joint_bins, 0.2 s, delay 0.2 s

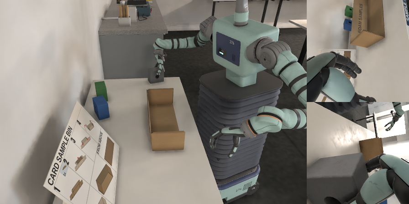R joints -22 49 28 104 133 -89 -89, 308 -447 801, 49 9 -87, 5 99 13, 81, tips 13 -8 104, 18 87 105, 3 87 105. L joints -2 65 18 106 114 -72 -50, 448 438 892, 41 11 -91, -42 90 -8, 50, tips 13 -8 104, 18 -70 105, 3 -71 105. Torso joints 212. Base. Camera 936 934 1511, -34 -77 -53, -91 41 -1

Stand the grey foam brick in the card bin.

128 128 128 128 128 128 128 188 128 128 128 128 130 128 128 126 128 128 128 128 128 128 128 128 159 128 128 128 128 128 128 128 128 128 128 128 128 128
